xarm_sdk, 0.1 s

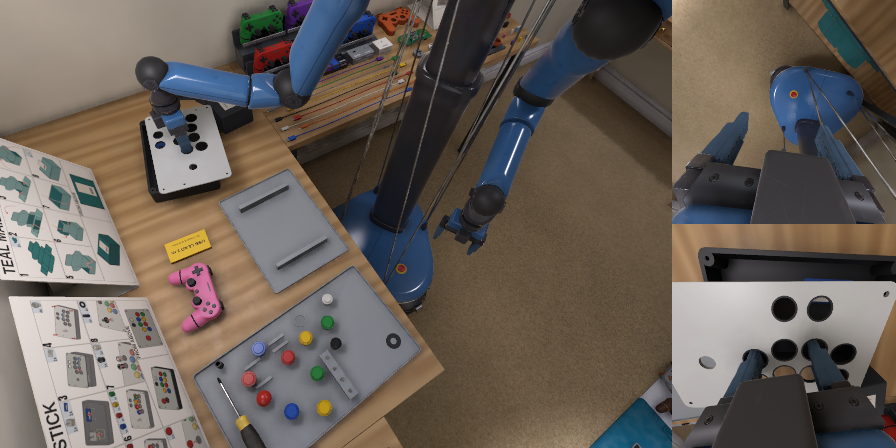R 320 -597 891, 0 1 -100, -52 -85 -1, 63. L 180 216 792, 0 0 -100, 0 -100 0, 94. Base. Camera 785 50 1734, -46 -15 -88, -45 89 8
right.set_servo_cartesian([319.6, -596.6, 890.7, -179.7, 0.3, -31.6])
right.set_gripper_position(573)
left.set_servo_cartesian([179.8, 216.1, 792.5, 180.0, 0.0, 0.0])
left.set_gripper_position(850)
base.move(0.0, 0.0, 0.0)

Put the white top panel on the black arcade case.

right.set_servo_cartesian([313.6, -641.5, 890.7, -180.0, -0.4, -33.3])
right.set_gripper_position(482)
left.set_servo_cartesian([179.8, 216.4, 792.4, 180.0, 0.0, 0.0])
base.move(0.0, 0.1, 0.0)
